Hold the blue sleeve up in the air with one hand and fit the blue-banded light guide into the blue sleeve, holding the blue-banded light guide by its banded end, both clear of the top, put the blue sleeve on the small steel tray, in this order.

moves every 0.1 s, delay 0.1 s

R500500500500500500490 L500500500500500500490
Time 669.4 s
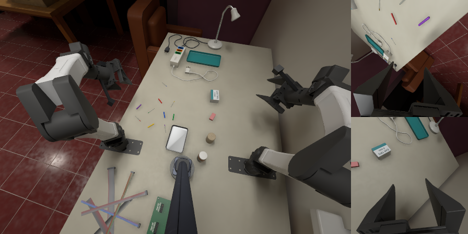C560 R602615352484573567558452566075 L444628366540574554412547502075

R497501502499497498500 L500500500500501501500
R493501505497493495484 L499499501500503503490
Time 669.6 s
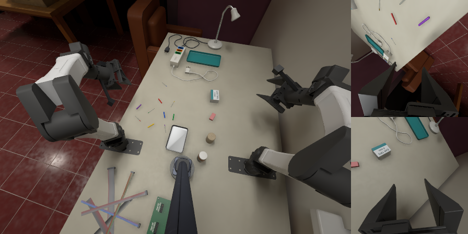C560 R602615352484573567558452566065 L444628366541574554412547502065

R482503511494485491500 L499500502499506505500
R470504519491475487500 L499501502500509507500
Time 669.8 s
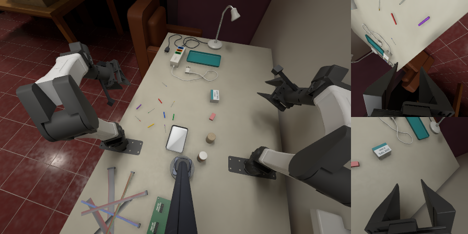C560 R600615353482574565554452569055 L444628366541574554412547503055

R455504524490466483500 L499501504500512509500
R443506525489459479500 L499502504500514511500
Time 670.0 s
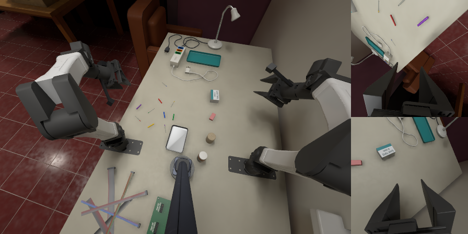C560 R594615358478578559540452578055 L444629367541575552411544507055

R433511522489454477500 L500502504500515511500
R426515519490452476500 L500502505500515512500
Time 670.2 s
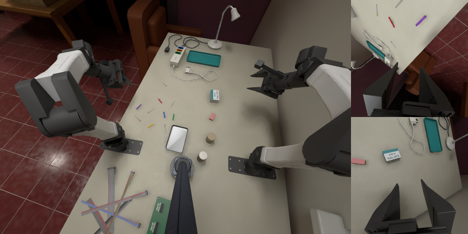C560 R584615363473582551518452586055 L445629367541577549410541513055

R423519513491451475500 L500503505501515511500
R421522507492451475500 L500503506501516511500
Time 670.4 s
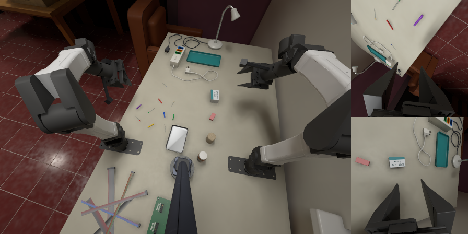C560 R574616366471585544498454589055 L445629368541578547409538518055

R420524499494451476500 L500503506501516511500
R420525492495452476500 L501503507501516511500
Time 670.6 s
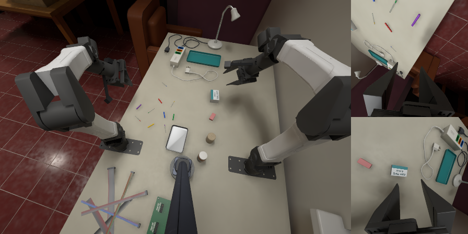C560 R558619369471590533466458584055 L446630369542580544409533526055

R422525483496452477500 L501502508501516511500
R425525477497453477500 L501502507501516511500
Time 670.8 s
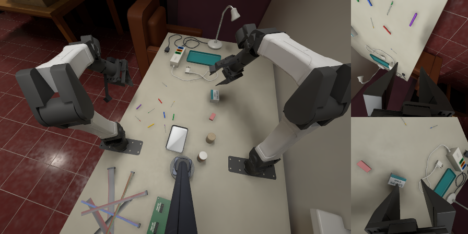C560 R544622368473593525444463574055 L447630370541581542410529532055

R428526470499454478500 L501502507501517511500
R432528464499454478500 L501503507501517511500
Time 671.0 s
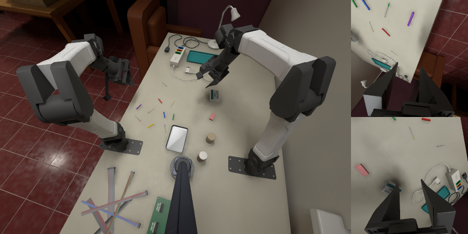C560 R531624365476595520425469559055 L448631371541582539412525539055

R435531458500455478500 L502503507500517511500
R438532455500455478500 L502503507500517510500
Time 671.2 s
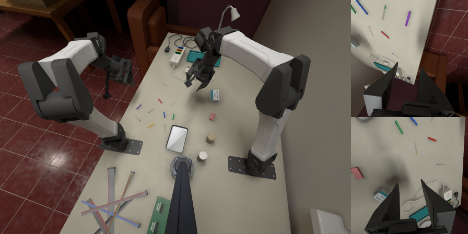C560 R522627361479596517415473545055 L448631371541583537413523544055

R440536451501456479500 L502503507501517510500
R444539447501457479500 L502502507501517510500
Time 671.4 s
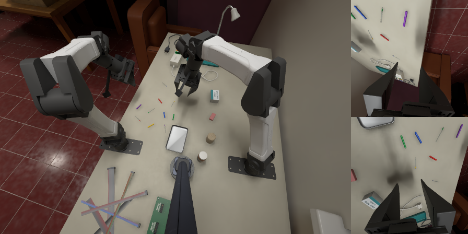C560 R511631355484598514405481525055 L449631373540585534416519551055

R454542449500462480500 L502502507501515509500
R465542456499469482500 L503502507501513508500
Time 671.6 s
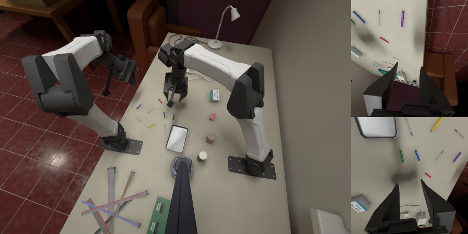C560 R500636347489599512401488505055 L450632373540586532419516557055

R479538469498479486500 L502501506501510506500
R491531482498487489500 L501501504500507505500
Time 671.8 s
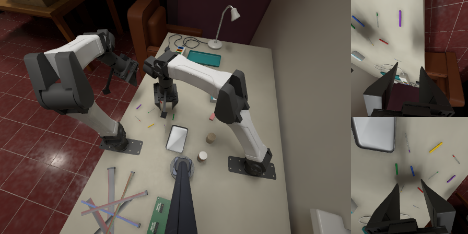C560 R492643338495599510401497486055 L451632374539587530423513562055

R499521494 L500500504
hold
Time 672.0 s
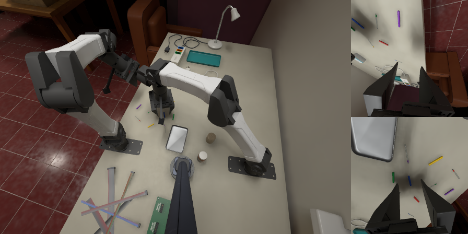C560 R491647336499600508402500482055 L451632374538588529424512564055

R500505504501499498500 L499499503500502501500
R499500504500501500500 L500499503501501500500
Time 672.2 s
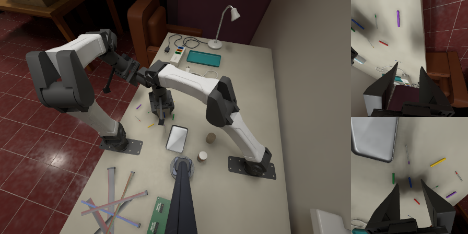C560 R491647336500600509402501482055 L451632375538588529424512564055

R499500504500501501500
L500499502501500500500
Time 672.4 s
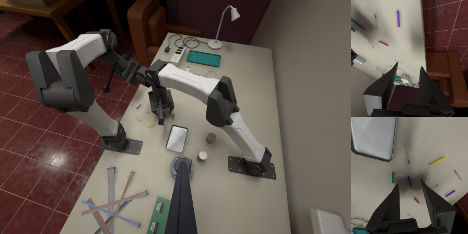C560 R491647336499600509402500482055 L451632375538588529424512565055

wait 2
R496506505500503503464
R493512509501505506500
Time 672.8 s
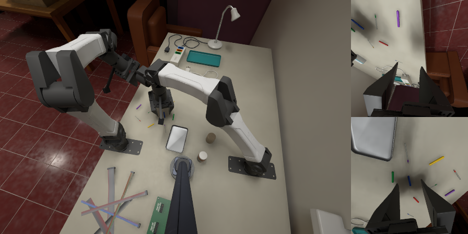C560 R491647337498600509402500482055 L451632375538588529424512564055

R496525509500504504500
R501534509498503501500
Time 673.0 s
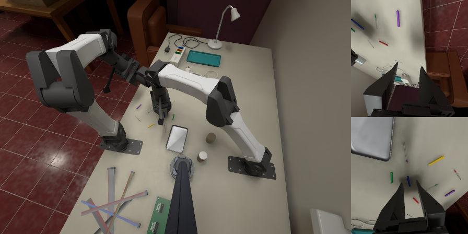C560 R490650337498600509401499483019 L451632375538588529424512564055

R499524511499501502500
R494515513501501503500
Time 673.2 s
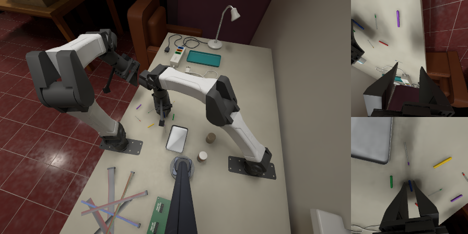C560 R491653338498600508401499485019 L451632375538588529424512564055

R494515512501500503500
R496518509500499501500
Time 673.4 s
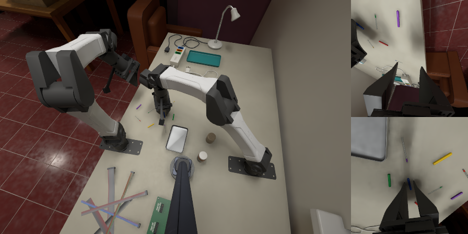C560 R490654339496599509401498485019 L451632375538588529424512564055

R500522505498499499500
R504525502497499498500
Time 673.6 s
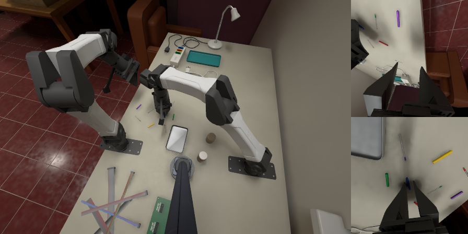C560 R490655340495599510401497485019 L451632375538588529424512564055

R505523500
R505522500
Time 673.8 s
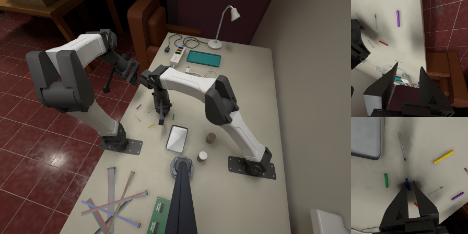C560 R490655340495599509401497485019 L451632375538588529424512564055

R505522500498500497500
hold
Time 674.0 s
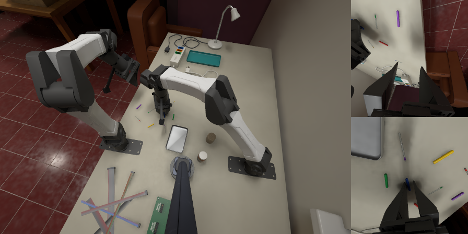C560 R490655340495599509401496485019 L451632375538588529424512564055

hold
R505522500498500497491
hold
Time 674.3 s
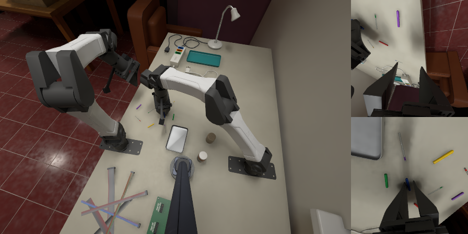C560 R490655340495599509401496485019 L451632375538588529424512564055

R501522499498500498491
hold
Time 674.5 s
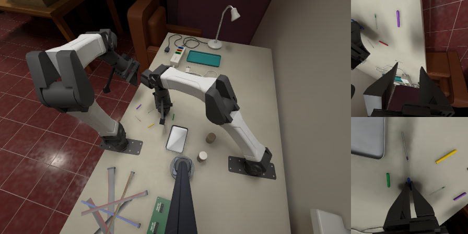C560 R491656340496600509401497485009 L451632375538588529424512564055

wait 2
R498500500500500502500
R496480500501500505500 L501499503501501500500
R491469504503499512500 L501501504501506503500
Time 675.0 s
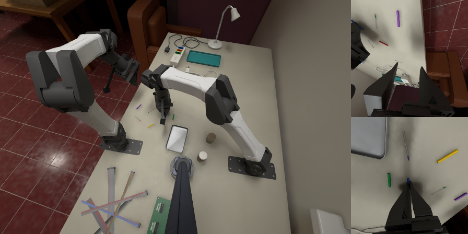C560 R491655340497600508401498485005 L451632375538588529424512564055

R484459509506498519500 L502502505501513507500
R471448515510497530500 L505505510501523512500
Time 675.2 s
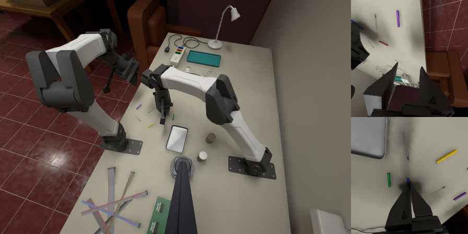C560 R491654340495600508401496485005 L451632375538588529425511565055

R459442522514495540500 L510507514502533517500
R455443524516494545500 L515508518503542520500
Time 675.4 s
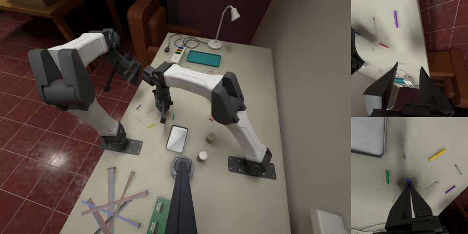C560 R489649341484598511402486484005 L453633376537589525431508572055

R457448522517492546500 L520508519503549522500
R464452517517491545500 L524507520503552522500
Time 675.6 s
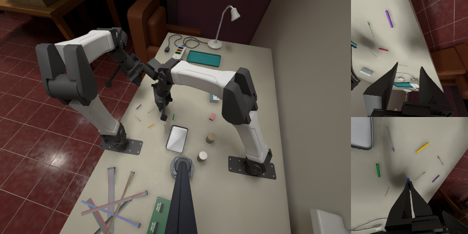C560 R484642343466593517407470481005 L456634379534592520446502584055

R471453512518489544500 L528507521503554522500
R479450506519488543500 L531507519502555521500
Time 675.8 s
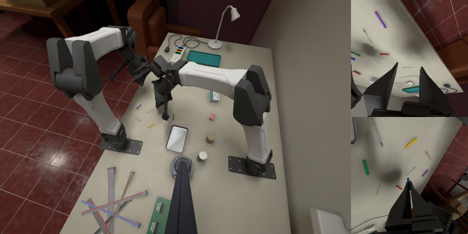C560 R481638344450584521414455476005 L461635382530595514468496595055

R486445502521487542500 L534508517501555521500
R494440495524486542500 L538508515501556520500
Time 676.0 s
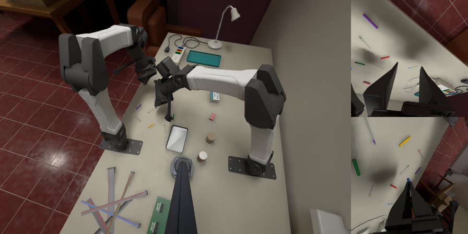C560 R480635344437574523423444471005 L467636385524597509492493599055

R501436489526485541500 L541509512501556520500
R507434481528484540500 L544512510501557519500
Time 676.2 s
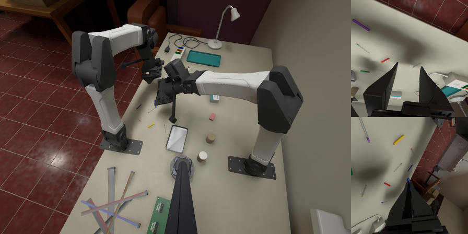C560 R481631343425561525434435462005 L474637387518598505518492598055

R512435476528484538500 L546515509501555518500
R516444474526486532500 L545520511502548515500
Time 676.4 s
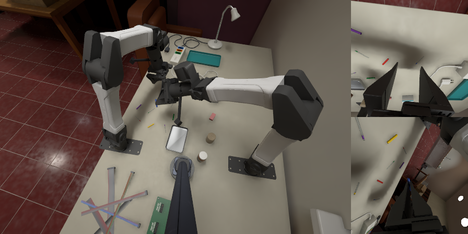C560 R484623338413542525451429450005 L483639388509600501549494587055

R518455475522489526500 L541525512504539511500
R516468481 L527528507502526508500
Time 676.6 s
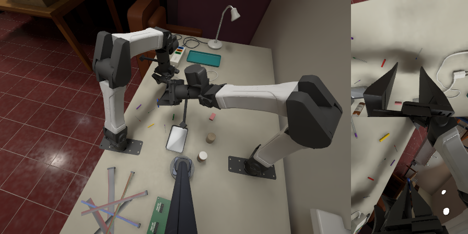C560 R487619335408532524460428443005 L489642389505600501563496578055

R513479487511495512500 L514528503501515505500
R509488494507497507500 L504522501500507504500
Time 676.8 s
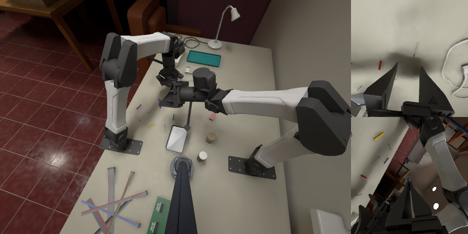C560 R489616331405522523469429436005 L494646389501600501573498568055

R507493497504499503500 L498517499499503503500
R504496500502500502500 L496510498498501502500
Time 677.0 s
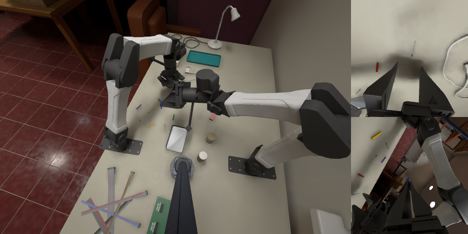C560 R490615331405520522470430435005 L494647389501600501574498567055

R502496501501500501500 L497503499499500501500
L498502499
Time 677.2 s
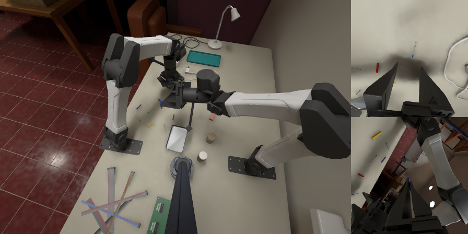C560 R490615331405520522470430435005 L494648389501600501574499567055

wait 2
L497509511502500501461
L495516521504499502500
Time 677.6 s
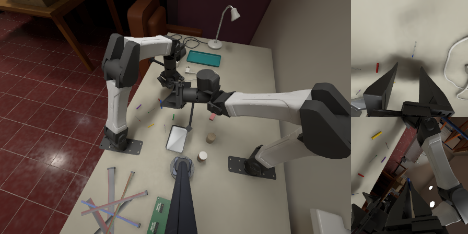C560 R490615331405520522470430435005 L494648389501600501574499567040

L495524520504498503500
L496530515503497503500
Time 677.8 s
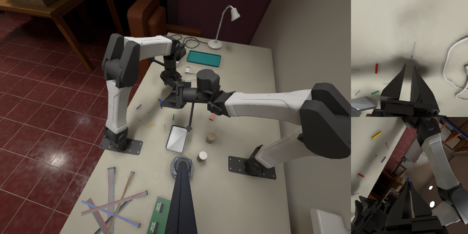C560 R490615331405520522470430435005 L493648390501600502574498567016

L499528507
L501524499501498502500
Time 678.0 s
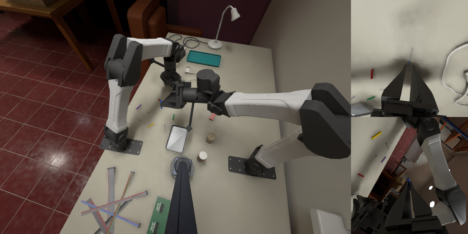C560 R490615331405520522470430435005 L493653393500600504573498568016

L501521495
L501519495
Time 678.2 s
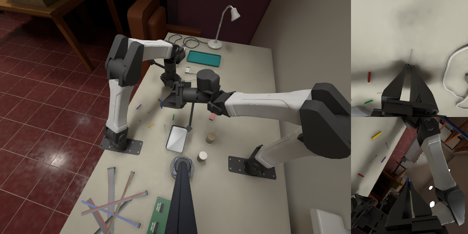C560 R490615331405520522470430435005 L493654392500600504573497568016

L502519496499499502500
L501518496
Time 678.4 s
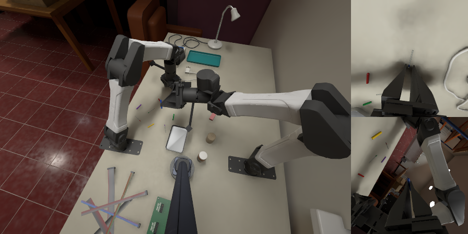C560 R490615331405520522470430435005 L494656392499600505573497569016

L501517497
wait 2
L502501497499500499500
